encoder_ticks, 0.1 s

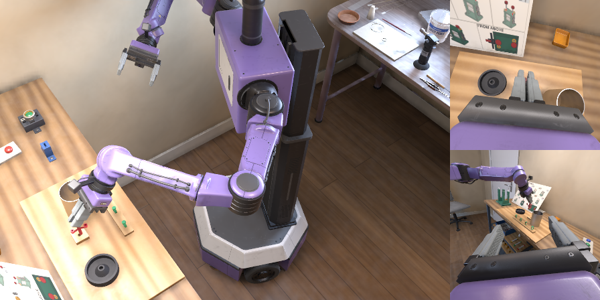R joints 109 73 68 140 40 -5 33, 413 -28 1109, 35 94 -7, 89 -30 35, 94. L joints 94 70 94 99 35 84 30, 632 422 1034, 63 24 -74, 36 -93 0, 8. Torso joints 720. Base. Camera 420 1201 2181, -15 -62 -77, -97 22 1
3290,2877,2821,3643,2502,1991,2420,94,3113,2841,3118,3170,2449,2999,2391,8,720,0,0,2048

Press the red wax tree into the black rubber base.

3291,2877,2820,3643,2502,1991,2420,94,3102,2958,3135,3166,2615,2872,2199,6,720,0,0,2048
